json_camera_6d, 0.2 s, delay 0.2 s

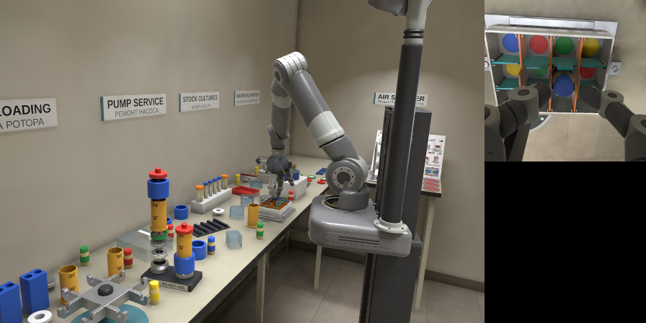R 153 139 1683, -1 97 26, 44 -22 87, 30, tips 0 -27 176, 30 122 159, 0 25 178, -30 124 157. Base. Camera 595, 3 -98 -22
{"arm": {"position": [0.153, 0.139, 1.683], "rotation": [-0.896, -0.126, 0.425, 0.443, -0.224, 0.868], "gripper": 0.030, "thumb": [0.000, -0.027, 0.176], "index": [0.030, 0.122, 0.159], "middle": [0.000, 0.025, 0.178], "ring": [-0.030, 0.124, 0.157]}, "base": [0.000, 0.000, 0.000]}

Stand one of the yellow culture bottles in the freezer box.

{"arm": {"position": [0.121, 0.063, 1.704], "rotation": [-0.897, -0.125, 0.425, 0.442, -0.224, 0.868], "gripper": 0.035, "thumb": [0.000, -0.030, 0.176], "index": [0.030, 0.125, 0.157], "middle": [0.000, 0.028, 0.178], "ring": [-0.030, 0.125, 0.157]}, "base": [0.000, 0.000, 0.000]}
